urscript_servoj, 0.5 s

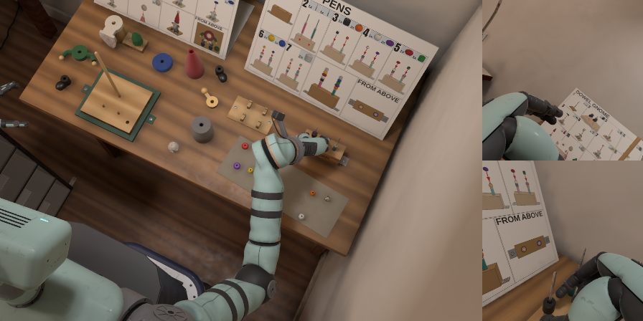R joints 36 24 -11 90 21 -102 134, 621 -308 96, 54 15 -83, 26 -96 0, 14, tips 13 21 104, 13 58 105, 6 36 61. L joints -35 32 13 137 53 -3 72, 350 329 210, 72 -69 -1, -69 -72 -9, 81, tips 13 10 103, 18 -89 104, 3 -89 105. Torso joints 247. Base. Camera 141 -353 1368, 26 13 -96, 44 -90 -1
servoj([0.6205, 0.4127, -0.1926, 1.5765, 0.3648, -1.7721, 2.3329]) # right
rq_move(211) # right
set_thumb([0.013, 0.021, 0.104]) # right
set_index([0.013, 0.058, 0.105]) # right
set_middle([0.006, 0.036, 0.061]) # right
servoj([-0.6067, 0.5631, 0.2320, 2.3921, 0.9233, -0.0597, 1.2516]) # left
rq_move(0) # left
set_thumb([0.013, 0.010, 0.103]) # left
set_index([0.018, -0.089, 0.104]) # left
set_middle([0.003, -0.089, 0.105]) # left
set_torso([0.247])
set_base([0.000, 0.000, 0.0000])

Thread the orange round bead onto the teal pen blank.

servoj([0.3866, 0.3298, -0.1194, 1.8320, 0.2647, -1.9807, 2.5134]) # right
rq_move(209) # right
set_thumb([0.013, 0.020, 0.104]) # right
set_middle([0.006, 0.037, 0.062]) # right
servoj([-0.6057, 0.5634, 0.2315, 2.3907, 0.9234, -0.0598, 1.2516]) # left
set_base([0.000, 0.000, 0.0001])
